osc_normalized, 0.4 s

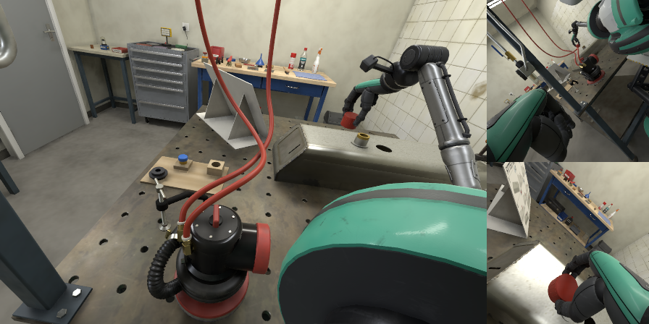R 247 -768 244, 9 -8 -99, 69 -72 12, 40, tips 14 18 124, 24 73 125, 6 73 125, -10 43 55, -22 42 51. L 346 315 218, 5 -42 -91, -9 90 -42, 0, tips 21 -44 80, 17 -47 124, 6 -44 74, -10 -40 66, -22 -38 60. Base. Head -50 28. Camera 125 -70 443, 49 -68 -55, -76 -64 11

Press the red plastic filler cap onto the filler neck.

[-0.237, -0.328, -0.011, 0.115, 0.097, -0.160, 0.47, 0.000, 0.000, 0.000, 0.000, 0.000, 0.000, 0.000, 0.000, 0.000, 0.000, 0.000, 0.000, 0.000, 0.000, 0.000, 0.000, 0.000, 0.000, 0.000, 0.000, 0.000, 1.00, 0.000, 0.000, 0.000, 0.000, 0.000, 0.000, 0.000, 0.000, 0.000, 0.000, 0.000, 0.000, 0.000, 0.000, 0.000, 0.000, 0.000, 0.000, 0.000, 0.000]
